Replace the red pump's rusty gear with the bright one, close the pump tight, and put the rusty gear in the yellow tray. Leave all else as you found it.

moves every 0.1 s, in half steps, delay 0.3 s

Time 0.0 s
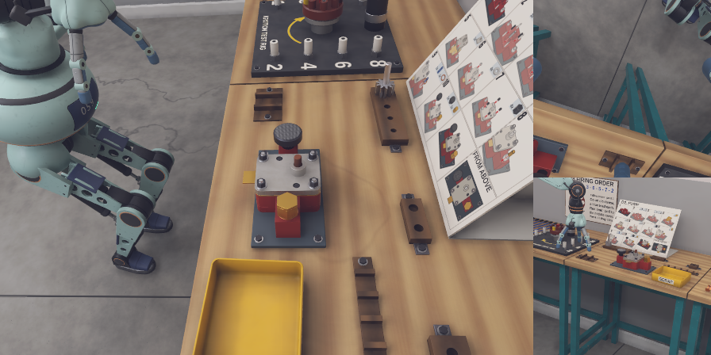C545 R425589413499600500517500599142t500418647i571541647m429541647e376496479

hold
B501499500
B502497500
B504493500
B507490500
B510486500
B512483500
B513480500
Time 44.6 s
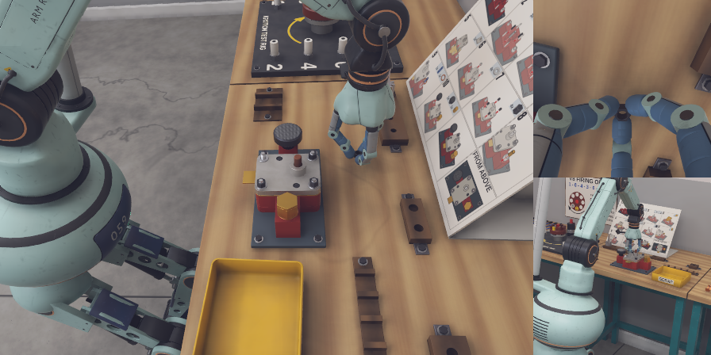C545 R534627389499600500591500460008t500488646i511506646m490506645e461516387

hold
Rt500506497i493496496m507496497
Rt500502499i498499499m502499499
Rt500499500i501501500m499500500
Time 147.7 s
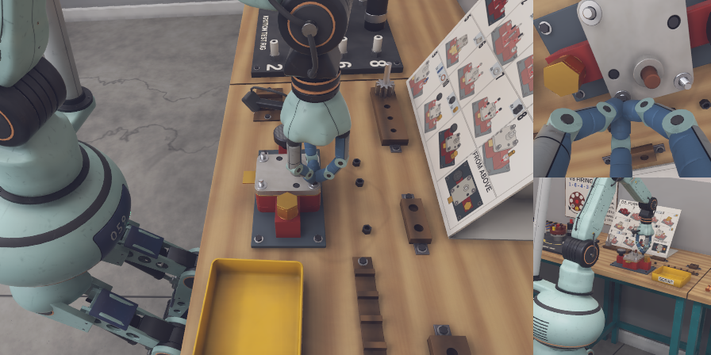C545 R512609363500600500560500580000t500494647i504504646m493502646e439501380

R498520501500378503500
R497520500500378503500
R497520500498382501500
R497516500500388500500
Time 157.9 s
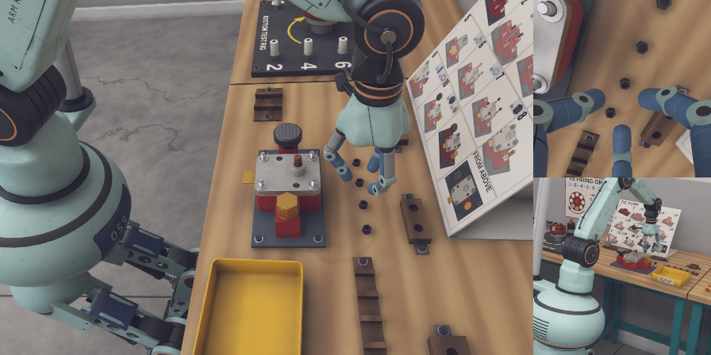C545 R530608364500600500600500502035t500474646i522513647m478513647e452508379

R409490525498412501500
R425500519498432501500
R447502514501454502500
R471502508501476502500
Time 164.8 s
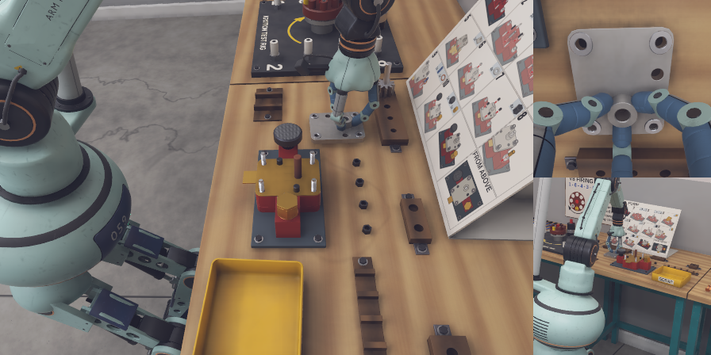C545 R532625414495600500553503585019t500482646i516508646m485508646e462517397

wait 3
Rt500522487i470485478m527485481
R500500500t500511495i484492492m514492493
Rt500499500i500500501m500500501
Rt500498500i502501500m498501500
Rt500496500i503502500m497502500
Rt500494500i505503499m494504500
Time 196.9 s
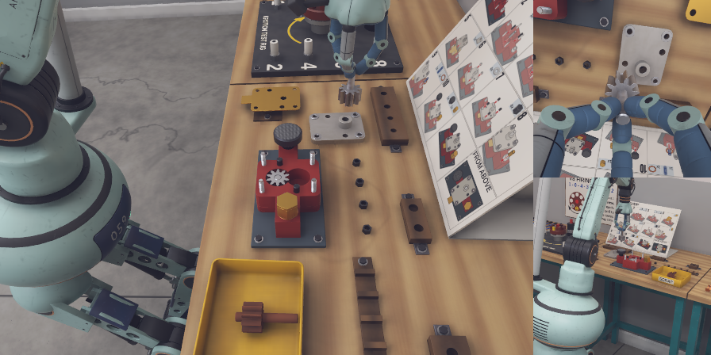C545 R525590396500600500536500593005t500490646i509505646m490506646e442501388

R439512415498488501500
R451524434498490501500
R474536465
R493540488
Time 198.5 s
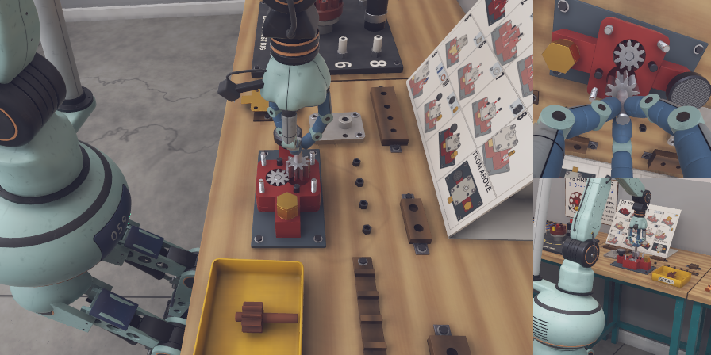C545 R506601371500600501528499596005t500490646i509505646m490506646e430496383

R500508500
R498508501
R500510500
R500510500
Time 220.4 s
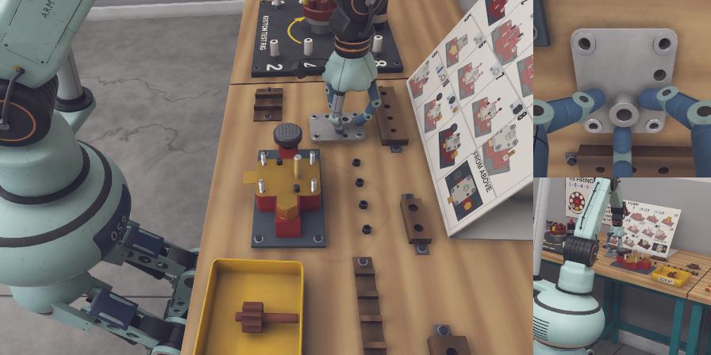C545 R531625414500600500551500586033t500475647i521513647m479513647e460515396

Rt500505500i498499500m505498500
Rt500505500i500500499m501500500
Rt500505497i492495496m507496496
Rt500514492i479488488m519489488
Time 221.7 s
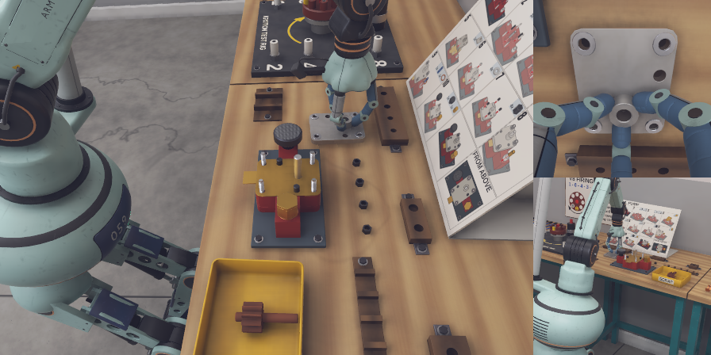C545 R531625414500600500551500586019t500484646i516509646m485508646e460515396

R500462500
R498440501
R497426497
R489416483
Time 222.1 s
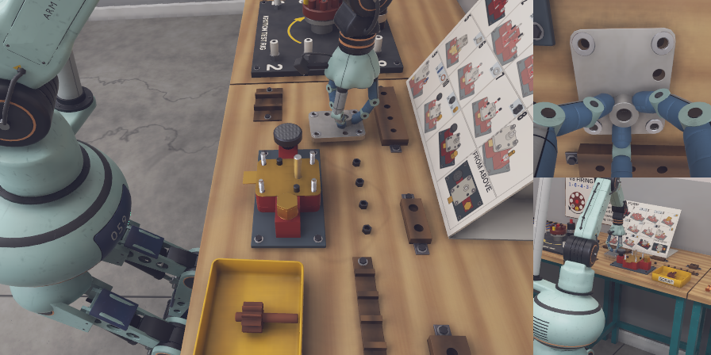C545 R532622414496600500550502586019t500484646i517509646m485508646e460515396

R477416465
R462438441500502500500
R452466418498504501500
R444484406500504503500m530485479
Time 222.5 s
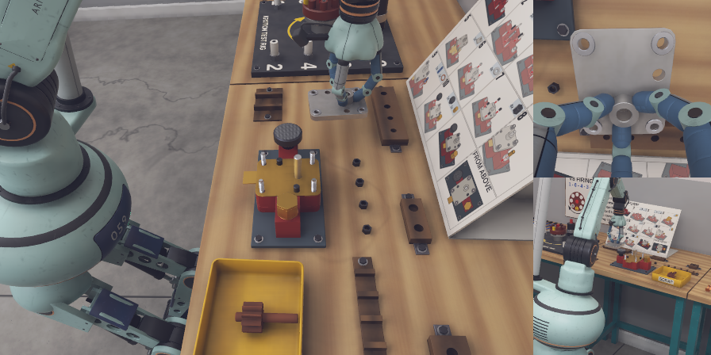C545 R529603410496600500550502586019t500484646i517509646m485508646e452508393

R443494405
R447500409500502500500
R449500415
R455498426498502501500
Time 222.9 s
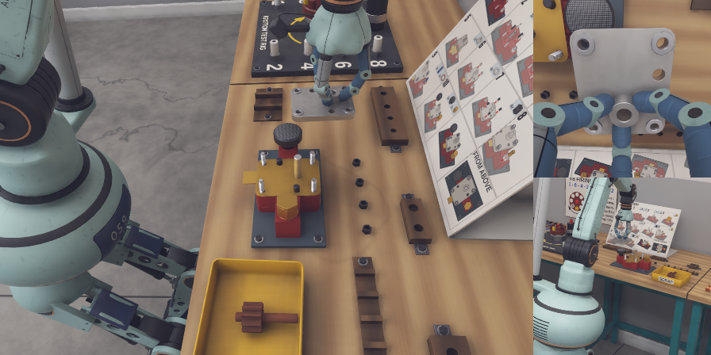C545 R519598393495600500552502585019t500484646i517509646m485508646e440501387

R465500441
R477508462498502501500
R488514479
R495508491
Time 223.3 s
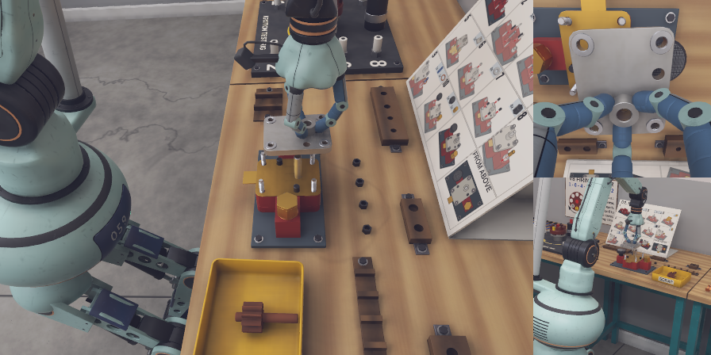C545 R509598375496600501553502584019t500484646i517509646m485509646e433497383

hold
hold
Ri468484477
hold
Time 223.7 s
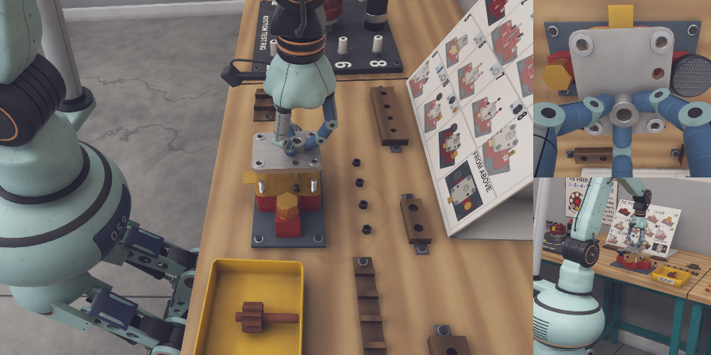C545 R506600371496600500554502584019t500484646i517509646m485509646e432497383

R502502499500504500500
R503504497503508500500
R502506499
R500508500
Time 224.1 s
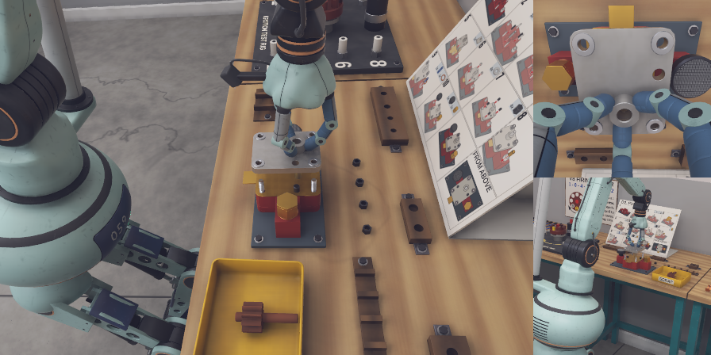C545 R506601371496600500555502584019t500484646i517509646m485509646e433497383

R500508500
R500508500
R500510500
R500510500
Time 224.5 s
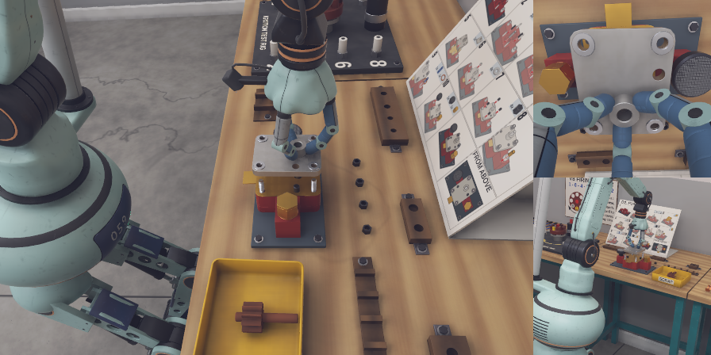C545 R506603371495600502557501582019t500484646i517509646m485509646e434498382

R500508500
R500508500
R500508500
R500508500
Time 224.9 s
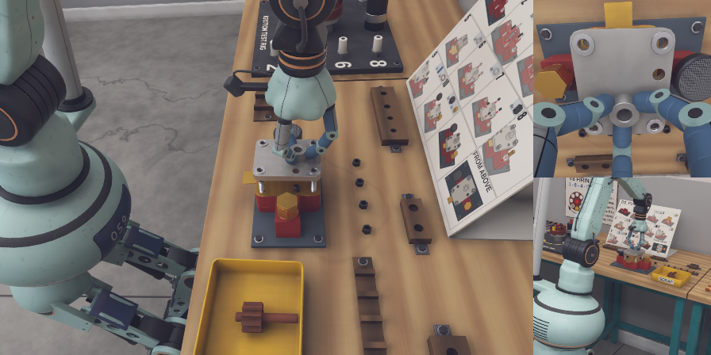C545 R506605371495600502557501582019t500484646i517509646m485509646e435498382

R500508500
R499510498
R499510498
R500508500
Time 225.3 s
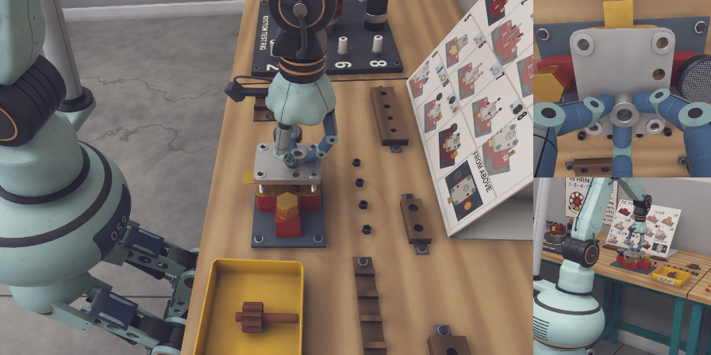C545 R506607371496600502557501582019t500484646i517509646m485509646e436499382

R500508500
R500510500
R500508500
R500508500
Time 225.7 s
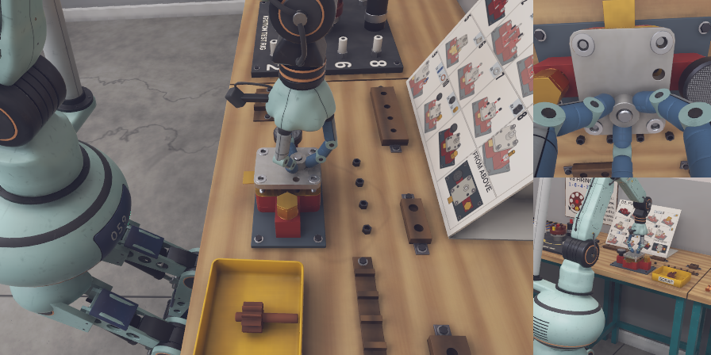C545 R506610371495600502557501582019t500484646i517509646m485509646e437499382

R500508500
R500508500
R500510500
R500510500
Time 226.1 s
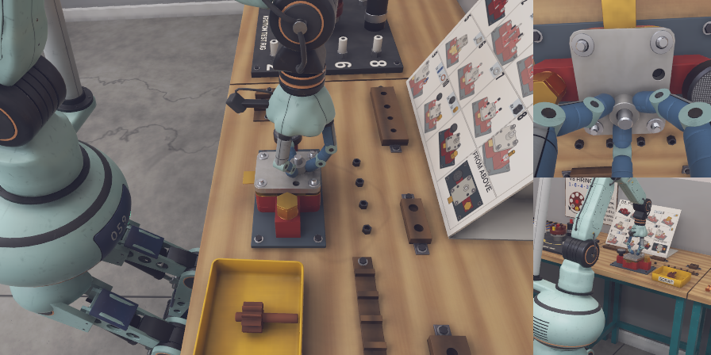C545 R506612371496600502557501582019t500484646i517509646m485509646e438500382

R500498500
hold
hold
hold
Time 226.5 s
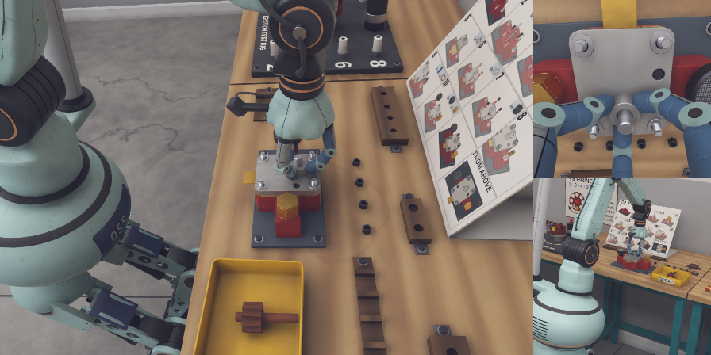C545 R506613371496600502557501582019t500484646i517509646m485509646e438500382

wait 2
R500500500t501519490i473487483m524488485
Rt500507497i489494495m510495496
Rt500499500i501500500m499500500
Rt500497500i502501500m498501500
Rt500496500i503502500m496502500
Rt500496500i503502500
hold
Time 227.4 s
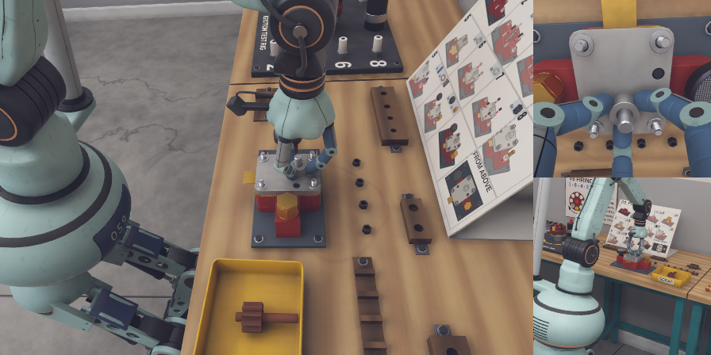C545 R506613371496600502557501582024t500481646i519510647m483510646e438500382

Ri501501500
Rm499501500
R500488500
R500472500m499501500
R500460500t500499500
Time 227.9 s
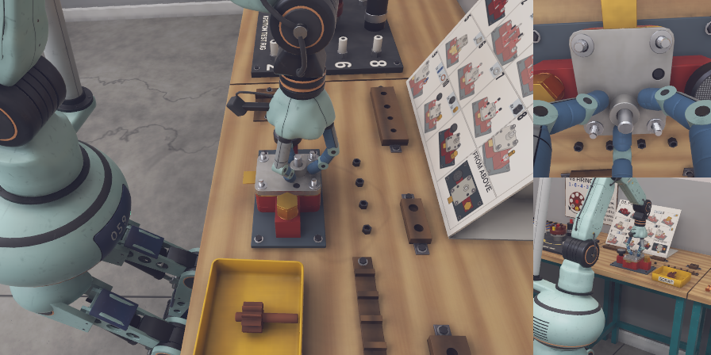C545 R506613371495600502557501582030t500478646i522512647m481511646e438500382

R500458500m499500500
R500472500t500498500
R500490500
hold
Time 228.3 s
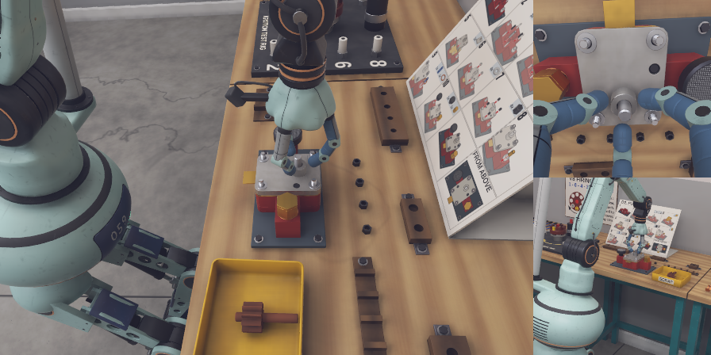C545 R506606371496600502557501582031t500477646i522512647m480512646e435498382

hold
R517490512500488497500t500504500i495497499m503498500
R538480528500472497500
R561486543500462497500t500504501i495498500m503498501
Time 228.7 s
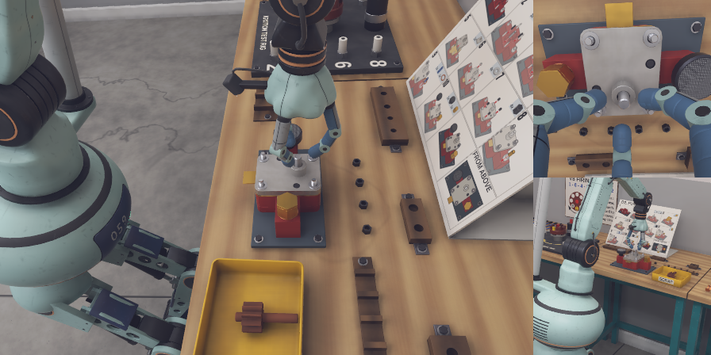C545 R506604371495600502557501582032t500476646i522512647m480512646e434498382

R581498555500456497500t500502499i497498499m503498499
R588512560502450496500t500511495i487493493m513492493
R584528558502444496500t500505498i494497497m506497497
R561556543501444494500t500510496i488493494m512493494
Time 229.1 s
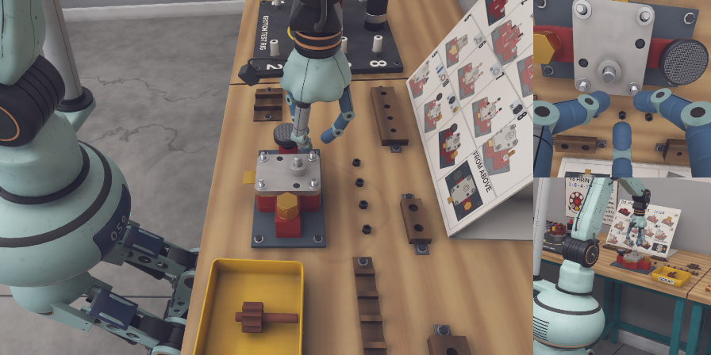C545 R516601378497600501537500593024t500480647i517510646m482510647e442502384

R535580523499450496500t500513493i485491490m516491490
R512574508499462496500t500494503i508504504m493504504
R503554503500474497500i510507506
R500530500500486497500
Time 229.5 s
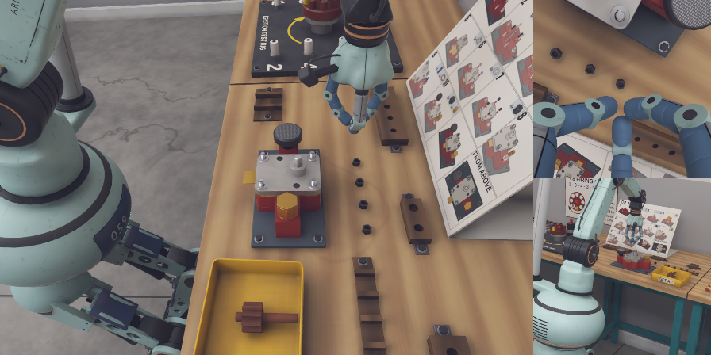C545 R532610389499600500497500600001t500490642i506504641m493504641e455510387

hold
R499500498
hold
R500504500500502500500
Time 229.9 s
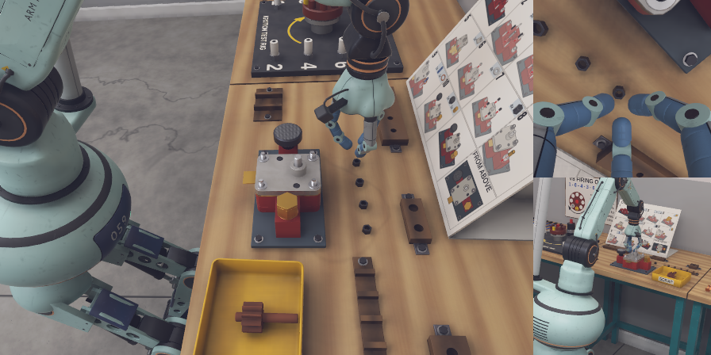C545 R533620389500600500481500598019t500482646i515509646m485508646e458513387

R502520499500510500500
R503538497500518500500
R503540497500516500500
R502532499500508500500
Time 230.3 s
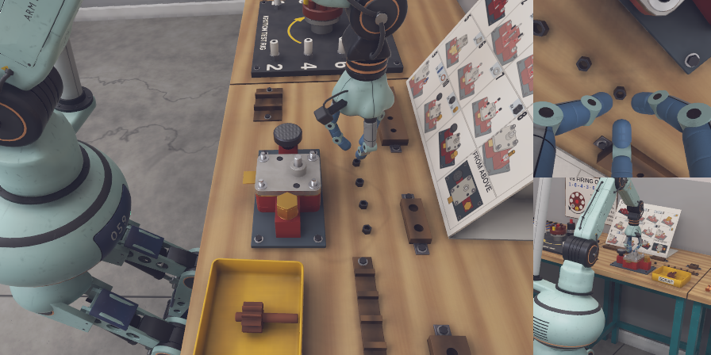C545 R533621389500600500482500598020t500482646i515509647m484509646e458513387

R499518498
hold
Ri501500500
hold
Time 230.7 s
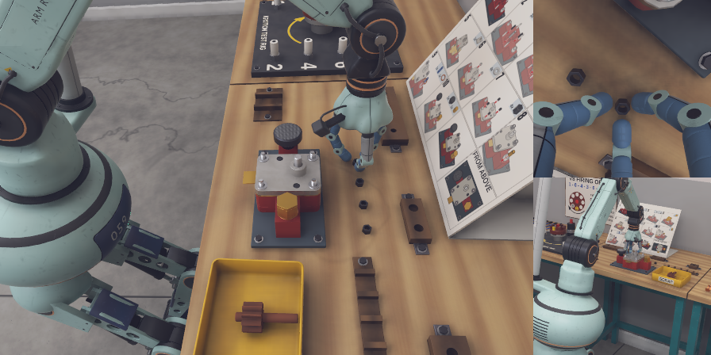C545 R533628389500600500491500600020t500482646i515509646m484509646e461516387

Rt500504501i497497501m503498501
hold
Rt500505500i496497500m504498500
Rt500506500i495497500m505497500
Rt500506500i495497500m505497500
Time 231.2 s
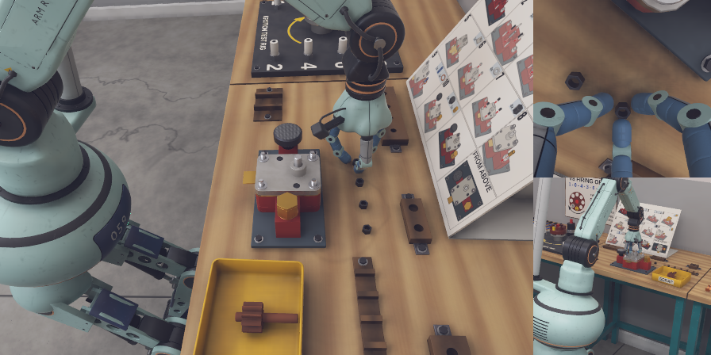C545 R533628389500600500491500600016t500484647i514508647m486508647e461516387

Rt500501499i498499499m502499499
Rt500504497i494497496m506497496
Rt500507495i490494493m510495493
R500500500t500509495i489494493m512494493
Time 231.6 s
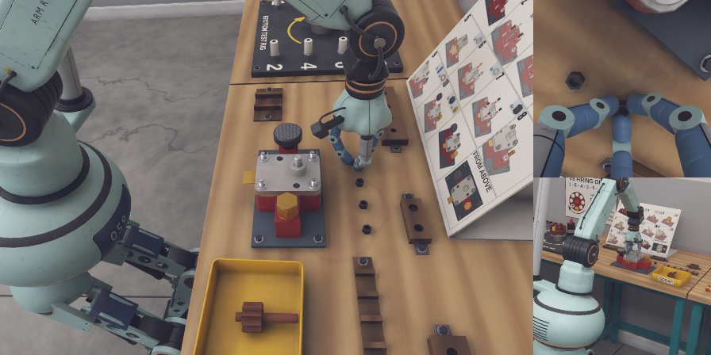C545 R533628389500600500491500600010t500488648i512507648m488506648e461516387

R500480500500504500500t500508496m511494494
R500454500500510500500
R497428500500516500500
R492412499500518500500
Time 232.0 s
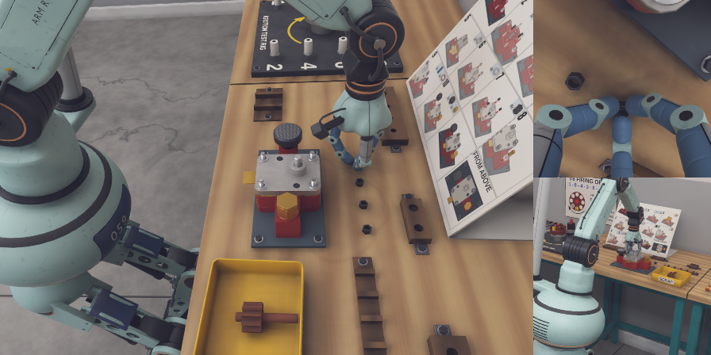C545 R533627389500600500493500600008t500488646i511506646m489506646e460515387

R467418494501522502500
R440434487501526502500
R418462482500524500500
R404486480500522500500
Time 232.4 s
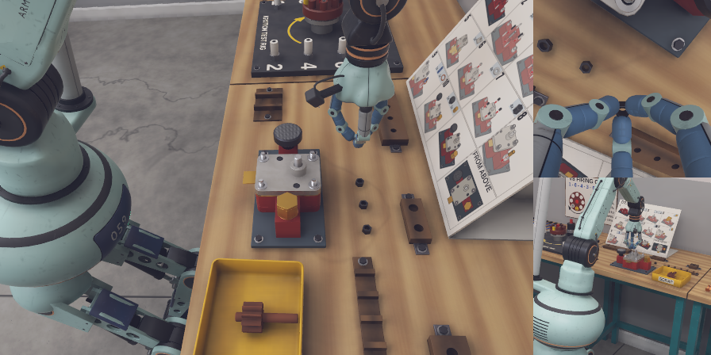C545 R530610388500600500507500600008t500488646i511506646m489506646e452508386

R401498480501522502500
R404500480500520503500
R410500481500518503500
R421502482500516503500
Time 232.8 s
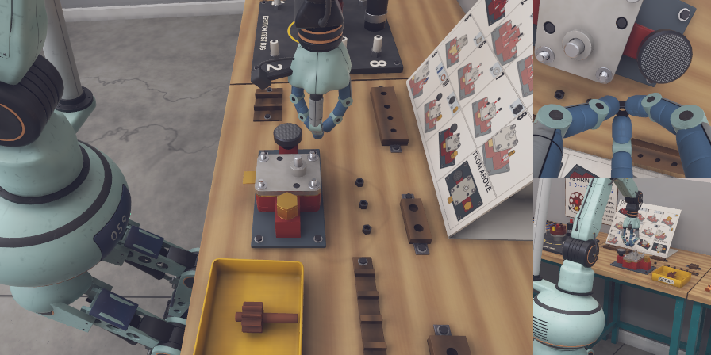C545 R510605384501600501524499597008t500488646i511506646m489506646e434498385

R446514487498514501500
R472522494500510500500
R490516498
hold
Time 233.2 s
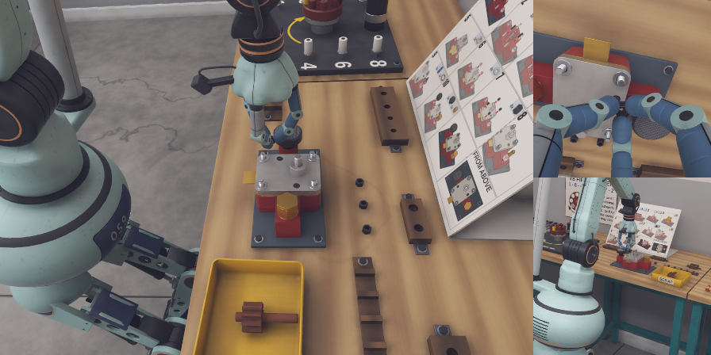C545 R493606380501600500537499593008t500488646i511506646m489506646e421493385

hold
hold
R500502500
R500504500
R500506500
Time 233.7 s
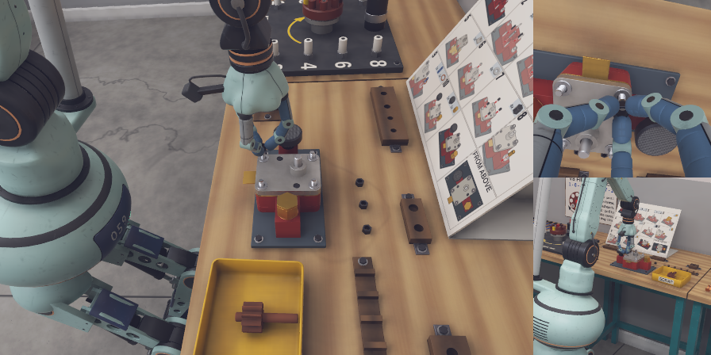C545 R492608380501600501538499592008t500488646i511506646m489506646e421493385

R500508500
R500508500
R500510500
R500510500
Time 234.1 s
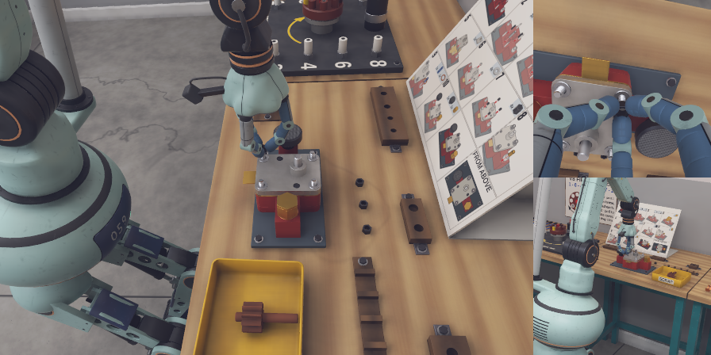C545 R492609380501600501538499592008t500488646i511506646m489506646e422493385

R500510500
R500506500
hold
R500500500
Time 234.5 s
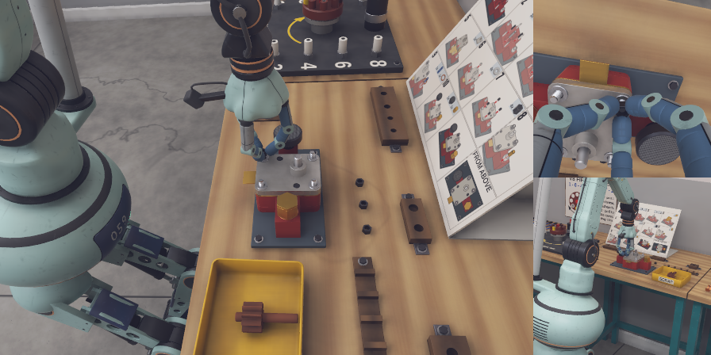C545 R492611380501600501538499592008t500488646i510506646m489506646e424494385

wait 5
Rt500505498i494496497m507496496
Rt500501499i498499499m502499499
Rt500498500i501501500m499501500
Rt500496500i503502500m497502500
hold
hold
R500496500t500499500
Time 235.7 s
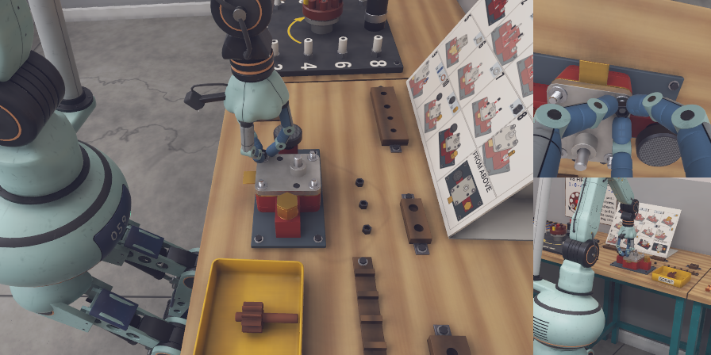C545 R492611380501600501538499592012t500486646i512507646m487507646e424494385

R500482500t500499500i501501500m499501500
R500472500
R500482500
Rt500499500
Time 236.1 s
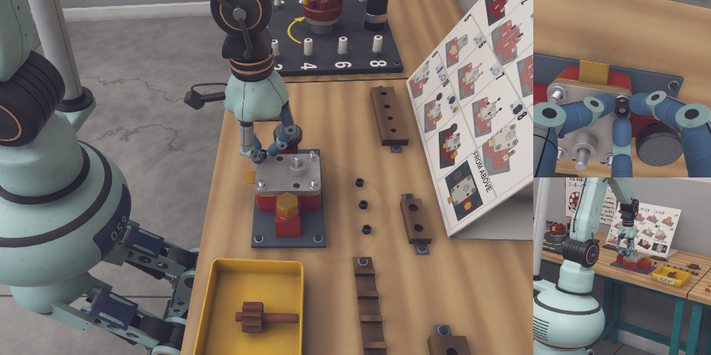C545 R492609380501600500538499592017t500484646i514508646m486508646e422494385

hold
hold
Rt500504500i497498500m504498500
hold
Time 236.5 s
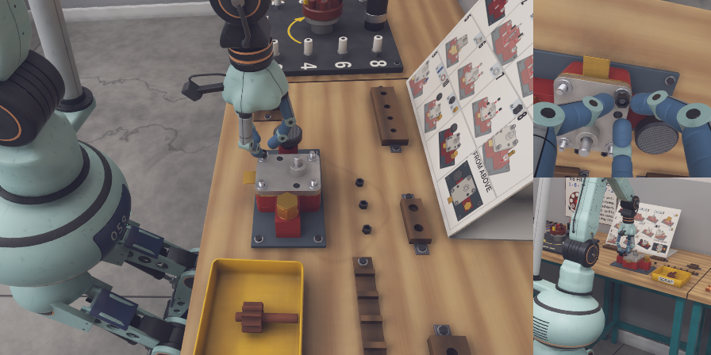C545 R492607380501600500538499592018t500483646i515509646m485509646e421493385

R500498500498500501500t500504500m504498500
Rt500504500i497498500m504498500
Rt500504500i497498500m504498500
R500502500t500504500i497498500m504497500
R500508500t500504500i496498500m504497500
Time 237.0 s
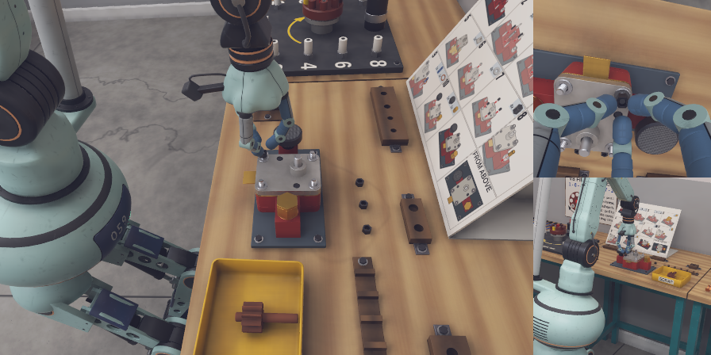C545 R492607380500600500538500592011t500487646i512507646m489507646e421493385

R500514500500508500500t500504500i496498500m504497500
R500522500501546502500t500504500i496498500m504498500
R500524500501588502500t500504500i496497500m502499499
R497524500500606503500t500503498i496498497m505497497
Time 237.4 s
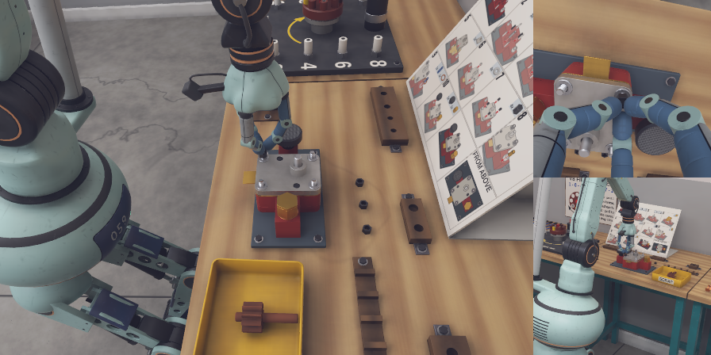C545 R492608380500600500539500592001t500492646i508505646m493504647e422493385

R498524501500612503500t500507496i491495494m510494494
R500524500500608503500t500510493i486492490m515491490
R497522500501612502500i486492491
R497522500501610502500
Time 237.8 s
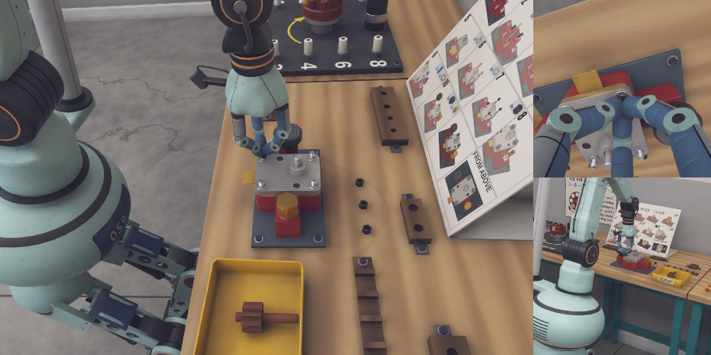C545 R492609380500600500586500550000t500493647i508504646m493504647e423494385

R498522501501610502500t500510495i486493492
R498522501501610502500
R498522501501610502500
R498522501501612502500
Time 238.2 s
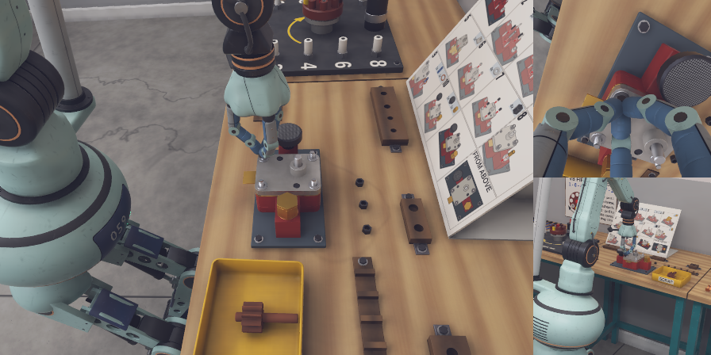C545 R492609379500600500592500460000t500493646i508504646m493502646e423494385

R500522503501612502500
R500522503501610502500
R500522503501610502500
R501522502501612502500
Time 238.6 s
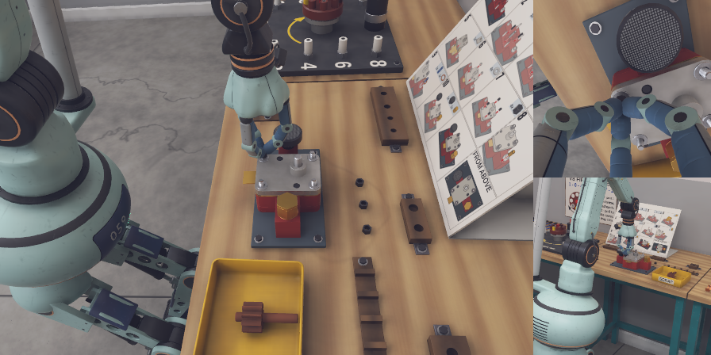C545 R492609379500600500541500409000t500493646i507504646m493502646e423494385

R501522502501612502500
R501522502501608502500
R501522502500610503500
R503522500498610501500
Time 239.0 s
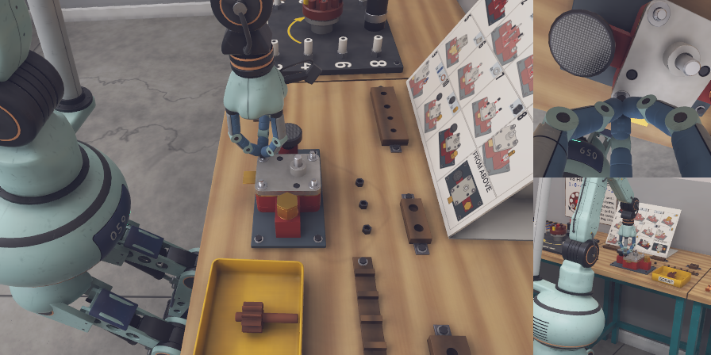C545 R492609380500600500460500408000t500493646i507504646m493503646e423494385

R503518500500602500500
R502502499500564500500
R502486499
R502484499500504500500
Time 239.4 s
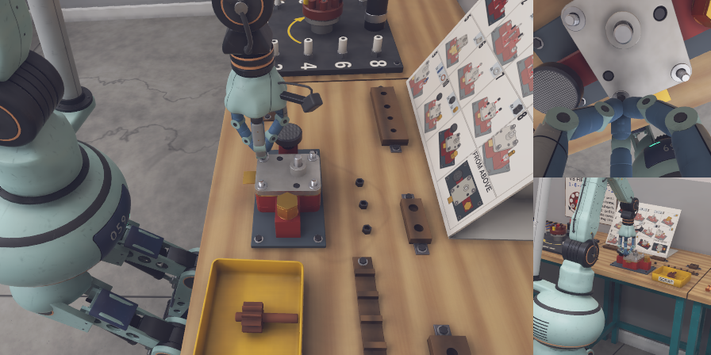C545 R492610380500600500406500466000t500493646i507504646m493503646e423494385

R500490500m514492491
hold
hold
hold
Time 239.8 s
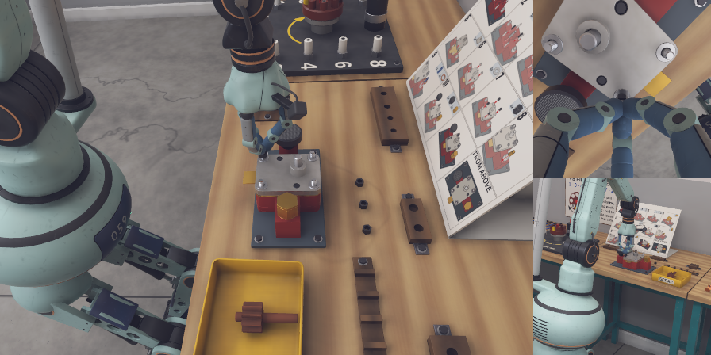C545 R492607380500600500401500485000t500494646i506504646m494503646e422493385

hold
R500498500
Rt500504498i495497497m507496496
Rt500501499i498498499m504498498
hold
Ri497498498
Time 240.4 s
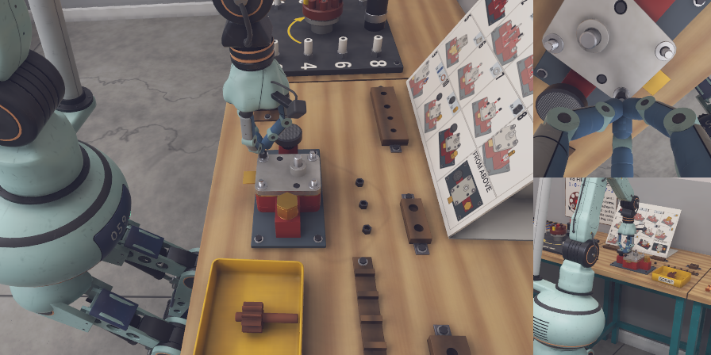C545 R492607380500600500401500485000t500493646i507504646m494504646e421493385

hold
R500500500500492500500
R500500500500450500500
R500502500500406500500
R500502500500384500500
R500500500500382500500
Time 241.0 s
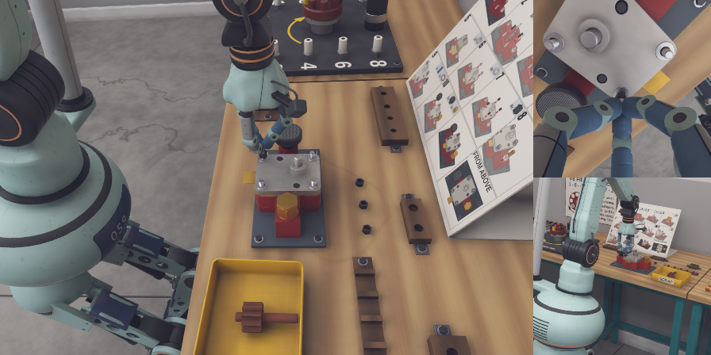C545 R492607380500600500402500478000t500492646i507504646m494503646e421493385

R500500500500382500500
R500500500500384500500
R500500500502384499500i496498498
R500500500502380499500
